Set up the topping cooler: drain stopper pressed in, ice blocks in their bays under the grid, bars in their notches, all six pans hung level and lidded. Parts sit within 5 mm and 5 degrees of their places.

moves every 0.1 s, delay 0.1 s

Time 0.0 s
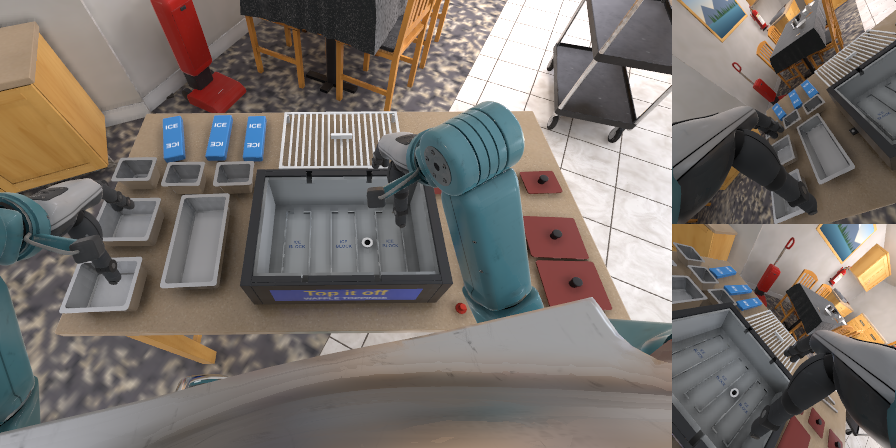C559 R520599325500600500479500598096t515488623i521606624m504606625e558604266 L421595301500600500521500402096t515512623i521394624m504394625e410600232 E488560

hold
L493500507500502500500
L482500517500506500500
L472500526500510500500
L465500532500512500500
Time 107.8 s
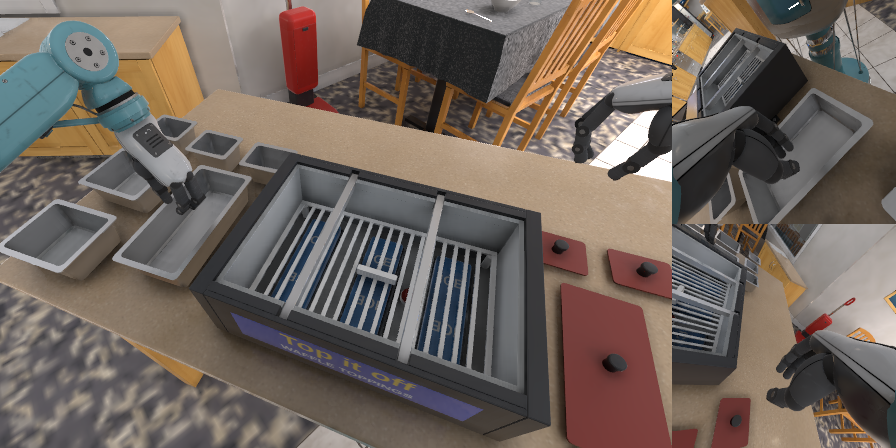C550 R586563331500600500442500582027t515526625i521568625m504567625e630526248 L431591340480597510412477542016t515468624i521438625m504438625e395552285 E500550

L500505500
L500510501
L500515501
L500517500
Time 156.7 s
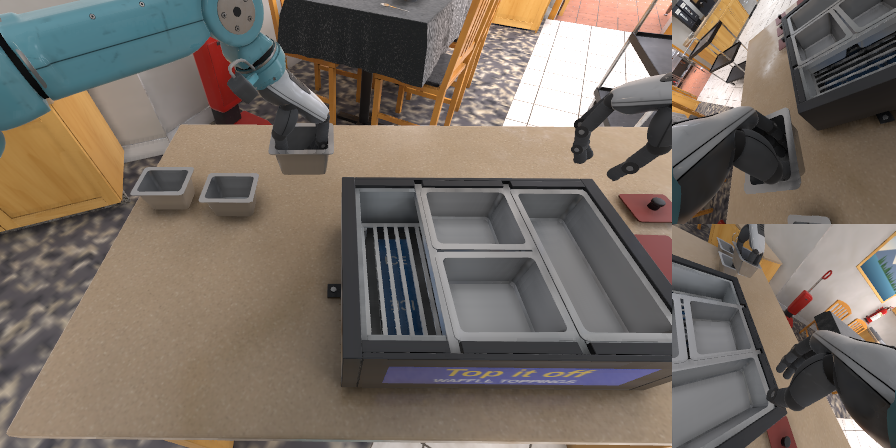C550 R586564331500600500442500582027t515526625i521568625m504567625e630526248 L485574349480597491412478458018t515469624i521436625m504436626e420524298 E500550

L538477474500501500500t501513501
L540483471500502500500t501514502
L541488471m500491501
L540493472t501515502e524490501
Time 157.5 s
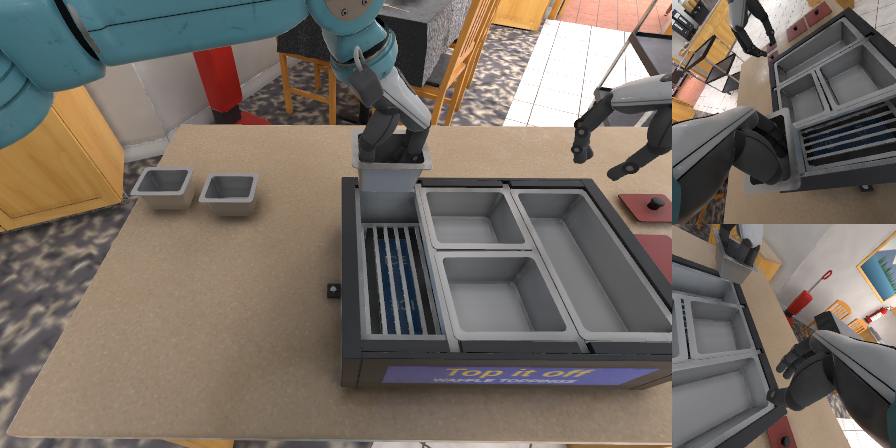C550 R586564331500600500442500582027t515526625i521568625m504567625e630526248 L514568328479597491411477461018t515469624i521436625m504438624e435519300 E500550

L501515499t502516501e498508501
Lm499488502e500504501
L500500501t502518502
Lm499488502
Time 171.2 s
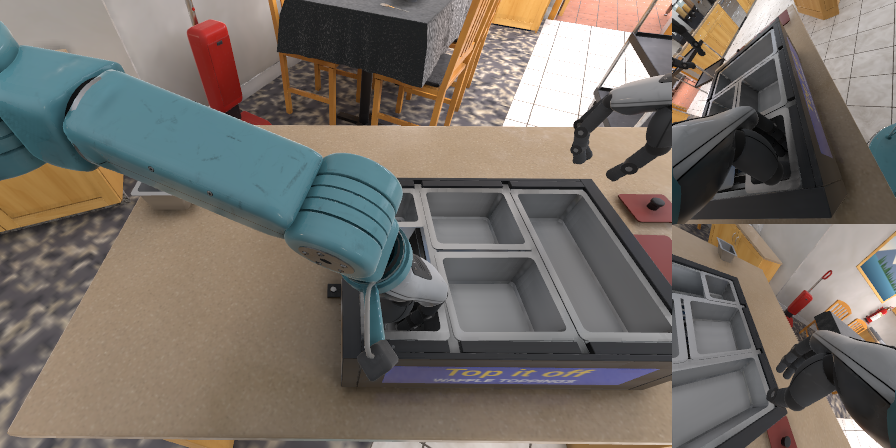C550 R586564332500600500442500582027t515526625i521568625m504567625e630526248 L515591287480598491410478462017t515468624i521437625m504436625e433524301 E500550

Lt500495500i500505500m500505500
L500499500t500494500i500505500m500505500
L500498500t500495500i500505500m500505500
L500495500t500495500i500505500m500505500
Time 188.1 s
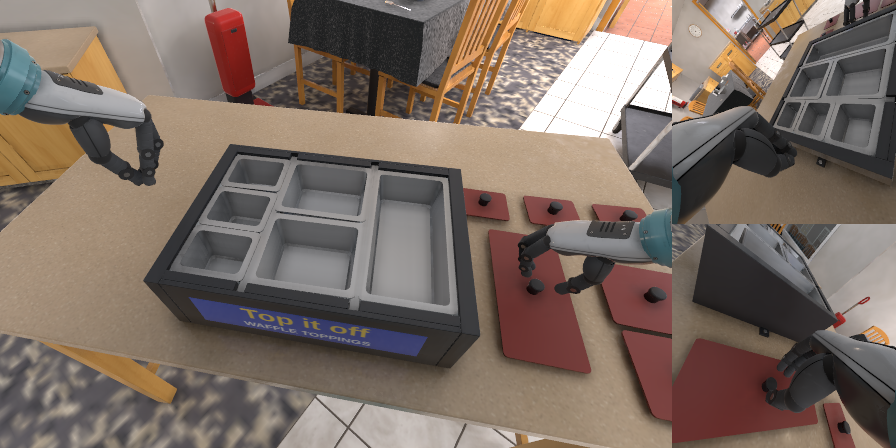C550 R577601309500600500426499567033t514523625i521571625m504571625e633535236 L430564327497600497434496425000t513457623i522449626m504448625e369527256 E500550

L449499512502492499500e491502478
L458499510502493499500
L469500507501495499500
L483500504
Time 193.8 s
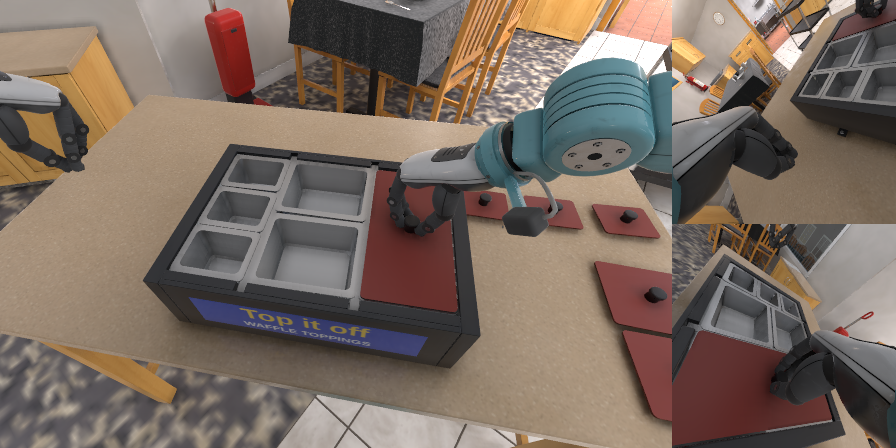C550 R525579318496600499424498565011t515536624i521563625m504560625e613523277 L411563331500600500443500418000t513459623i522452625m504449625e366529249 E500550

Rt502512496i499489496
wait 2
Rt501506498i500494498m500498499 Li500498500
R500500500t500501500i500500501m500500501
Rt500499500i500501500m500501500
R500499500t500498500i500502500m500502500
R500499500t500498499i500502499m500503499
R500498500t500497500i500502500m500503500 Lt501498499i501497500
R500497500t500489500i500509500m500509500
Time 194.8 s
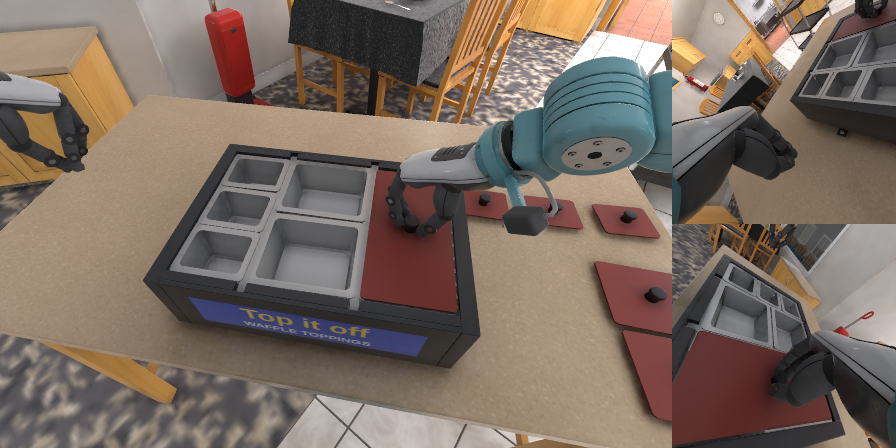C550 R525579318496600499424498565018t515533624i521566625m504564625e613523277 L411563331500600500443500418000t513459623i522452625m504449625e366529249 E500550

R500495500i500507500m500509500
R500485500m500505500
R502473500t500497500i500499500
R512466499500499500500
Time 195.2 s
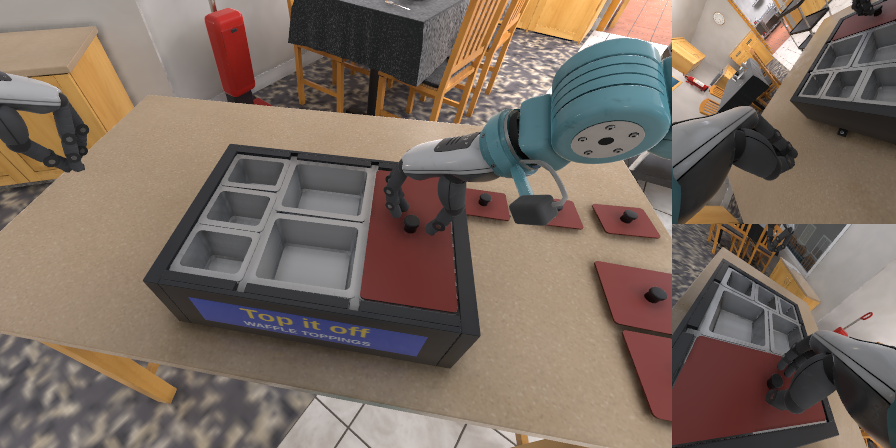C550 R525572318496600499424498565034t515523624i521573625m504571625e613520276 L411563331500600500443500418000t513459622i522452625m504449625e366529249 E500550

R524469497500497500500e516491479
R538487495500495500500e523501470
R548506494500493499500
R552516493500492499500
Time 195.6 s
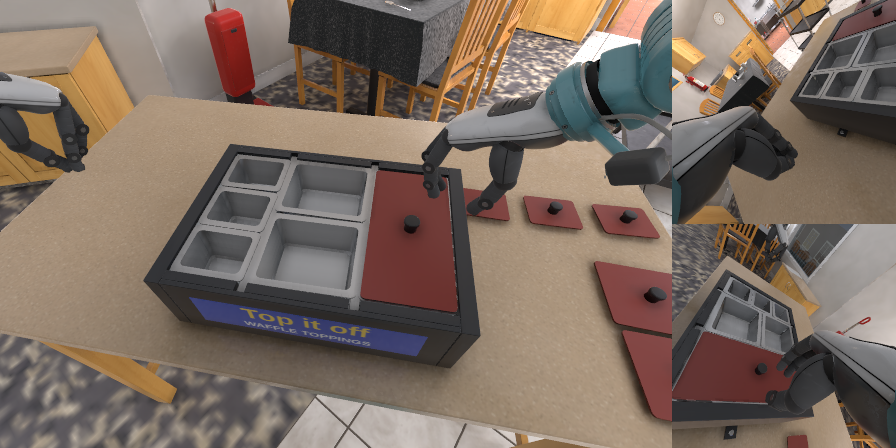C550 R537566316496600499421498561033t515523624i521571625m504571625e619519268 L411564331500600500443500418000t513459622i522452625m504449625e366529249 E500550

R553517494500492499500
R553517494500492499500
R553517494500492499500
R553517493500492499500
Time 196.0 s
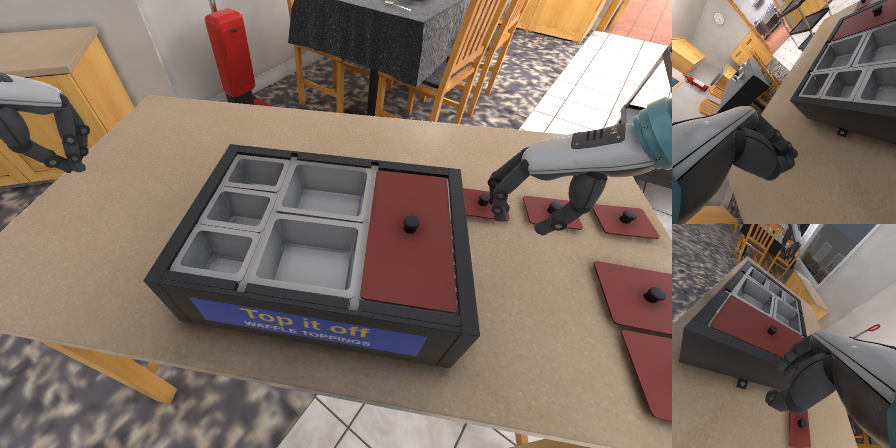C550 R563574313497600499414498550033t515523624i521571625m504571625e631529248 L411564331500600500443500418000t513459622i522452625m504449625e366529249 E500550

R553516493500492498500
R553516494500492498500
R553516494500492499500
R553517494501492499500
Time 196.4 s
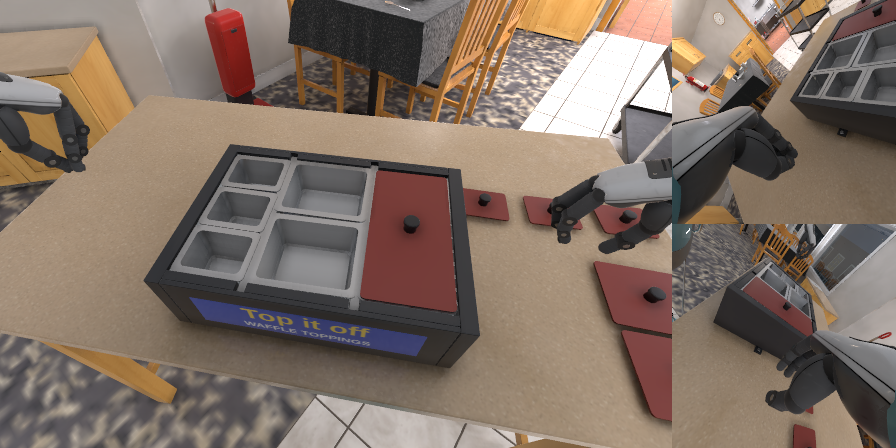C550 R583580311498600499409499541033t515523624i521571625m504571625e633532239 L411564331500600500443500418000t513459622i522452625m504449625e366529249 E500550

R553517494501492499500
R553516493500492498500
R552517494500492498500
R549521494500493499500 Lt501498500
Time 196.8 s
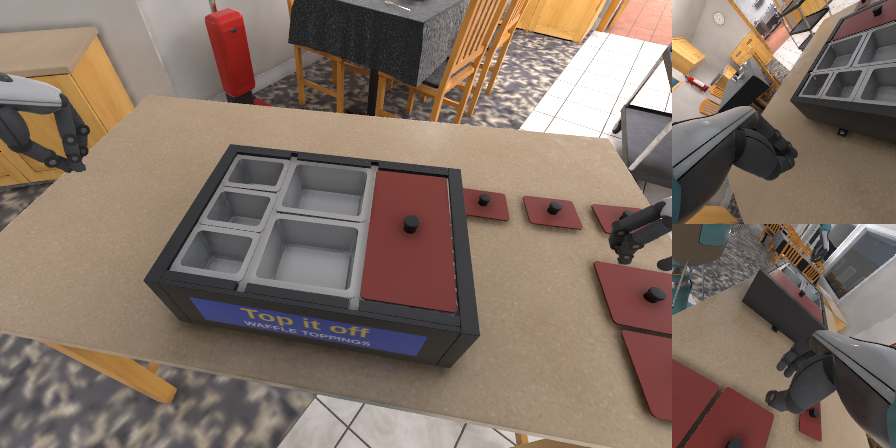C550 R609588307499600500404499529033t515523624i521571625m504571625e634534234 L411564331500600500443500418000t513459622i522452625m504449625e366529249 E500550

R544525495500493499500
R529528497
R513528499
R503518500
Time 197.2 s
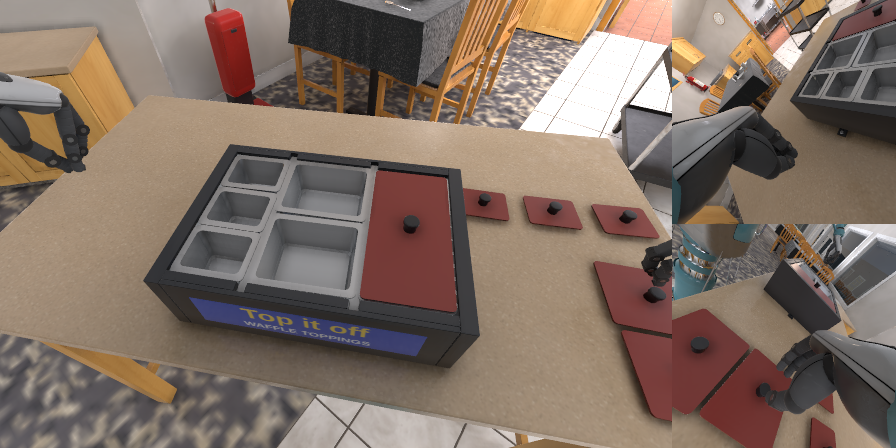C550 R622599306499600500403499523033t515523624i521571625m504571625e633536237 L411564331500600500443500418000t513459623i522452625m504449625e366529249 E500550

hold
hold
R500500500
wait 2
R500505500t500502500i500497500m500497500
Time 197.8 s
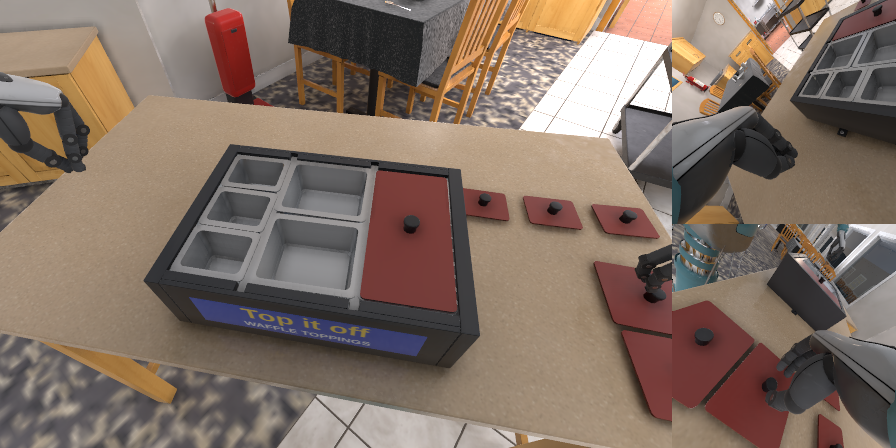C550 R622601306500600500403500523033t515523624i521571625m504571625e633536237 L411564331500600500443500418000t513459623i522452625m504449625e366529249 E500550

R500510500t500505500i500495500m500495500
R500514500
R500515501t500504500i500495500m500495500
R500510500t500503500i500495500m500495500
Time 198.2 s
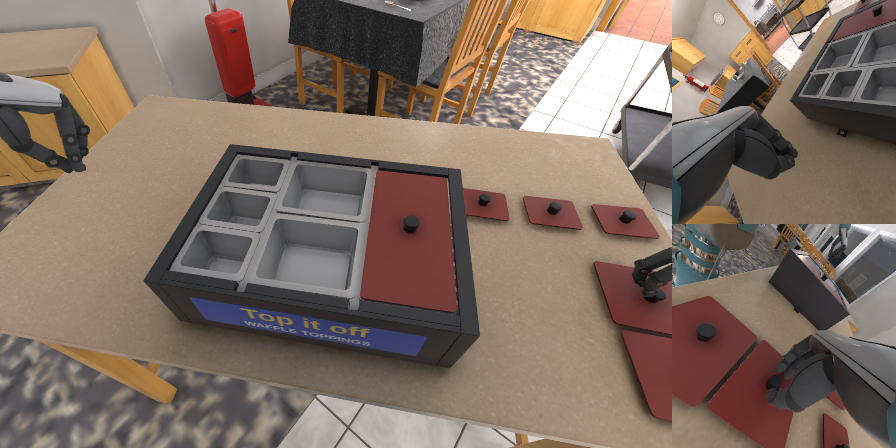C550 R622605306500600500403500523026t515526624i521567625m504567625e633536238 L411564331500600500443500418000t513459623i522452625m504449625e366529249 E500550

R500503500500500499500t500503500i500495500m500495500
Rt500504500i500495500m500495500
R500500500t500504500i500495500m500495500
Rt500501500i500499500m500495500
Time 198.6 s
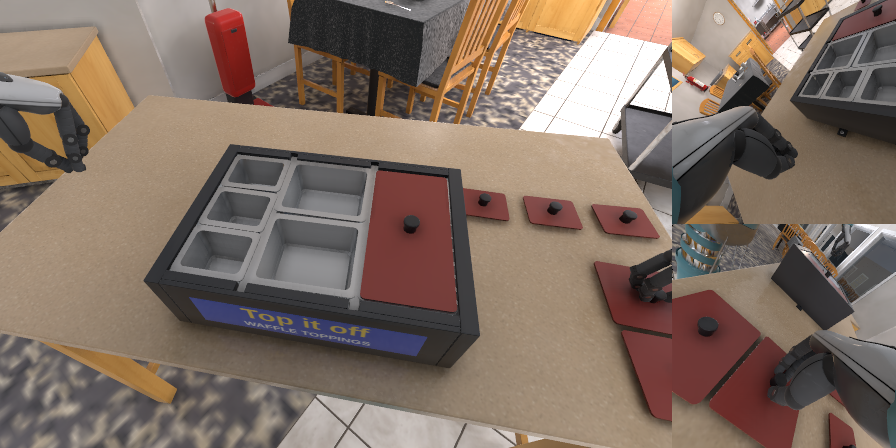C550 R622607306501600500403501523016t515530624i522561626m504560625e633537239 L411564331500600500443500418000t513459623i522452625m504449625e366529249 E500550

Rt500499500m500495500
Rt500504499i499496499m500499499
Rt501510498i499492498m500499499 Li500498500
R500497500t501512497
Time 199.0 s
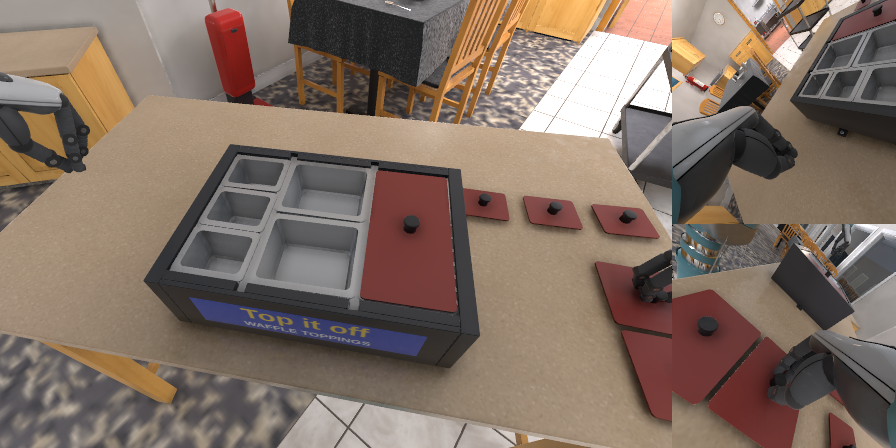C550 R622607306501600500403501523014t515530624i521560626m504558625e633537239 L411564331500600500443500418000t513459623i522452625m504449625e366529249 E500550

R500484500t501512497i500492498m500498499
R498469500i500492497m500497498
R494459502t501510497
R490457503t501511497i499491497
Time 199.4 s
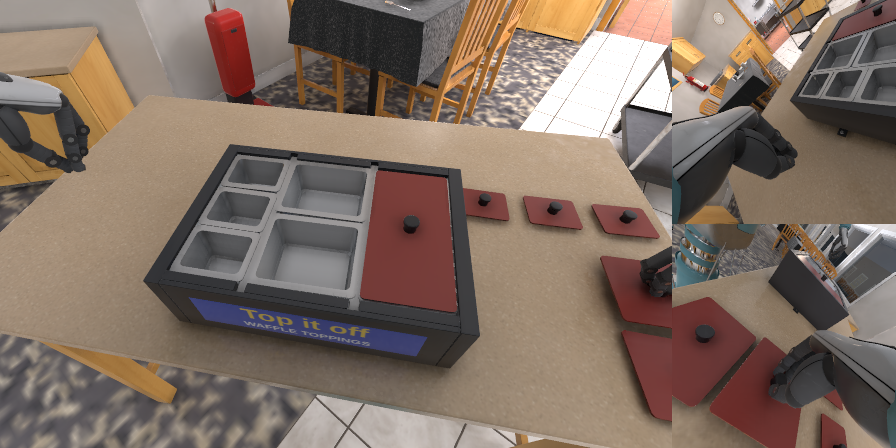C550 R621601306501600500403501523012t515532624i522559626m504558625e633536237 L411564331500600500443500418000t513459623i522452625m504449625e366529249 E500550

R482460505t502513496i499491497m500497499
R474464507t502515495i499490496m500496498
R465470509500499501500
R458476511500499501500i499489496m501495498
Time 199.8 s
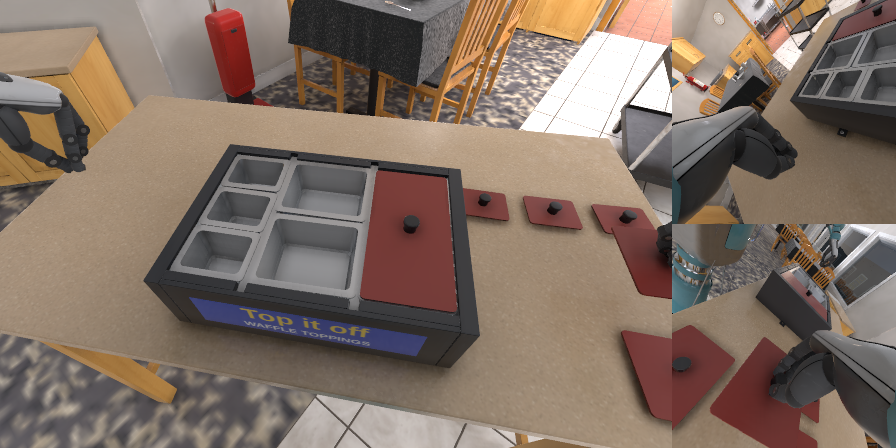C550 R612582309501600500403501523011t515533624i522559625m504557625e633533237 L411564331500600500443500418000t513459623i522452625m504449625e366529249 E500550

R452483513
R448487514500499500500
R446489514e495494523
R446491514500499501500
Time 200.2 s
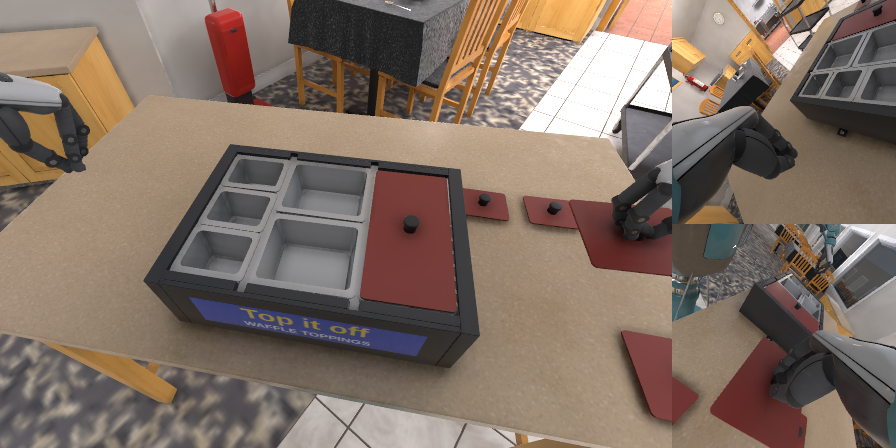C550 R594575313501600500402501522010t515533624i522559625m504557625e632533243 L411564331500600500443500418000t513459623i522452625m504449625e366529249 E500550

R447490514
R447491514500499501500
R446491514
R446490514e482489534
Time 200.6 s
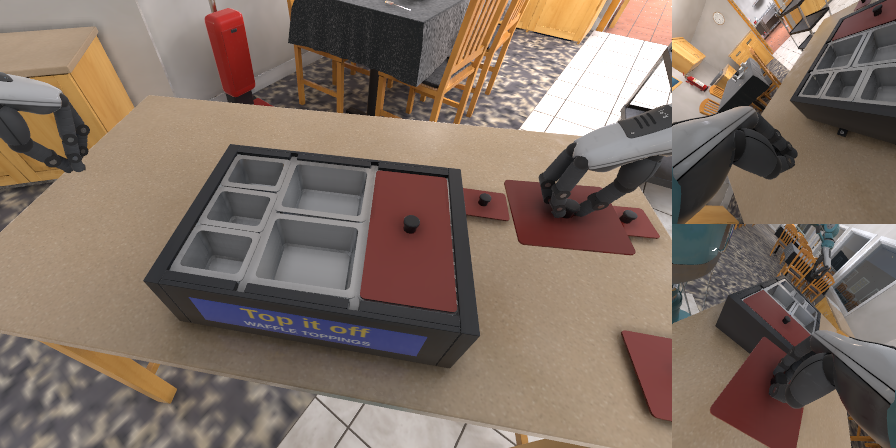C550 R571571319500600499402501520010t515533624i522559625m505557625e628530255 L411564331500600500443500418000t513459623i522452625m504449625e366529249 E500550

R447490514501499500500
R447490514
R446491514
R447490514500499501500
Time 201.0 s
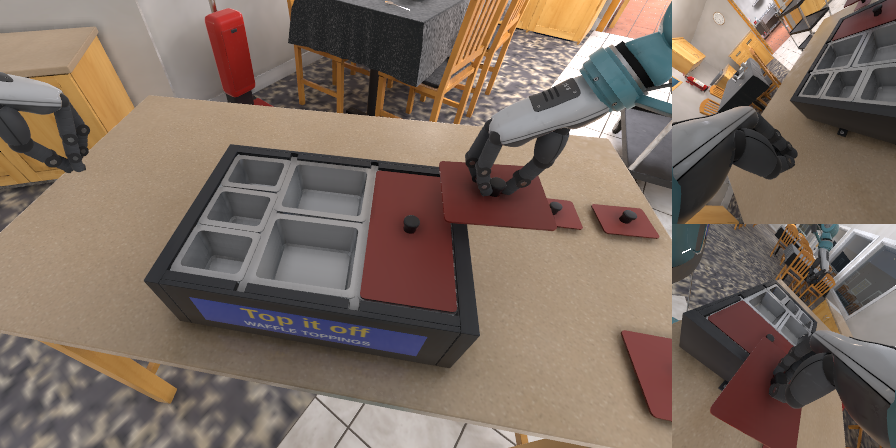C550 R545567326501600500402501519010t515533624i522559625m505557625e615525275 L411564331500600500443500418000t513459623i522452625m504449625e366529249 E500550

R447490514e466490532
R447491514e462486530
R446490514
R446490514501499500500
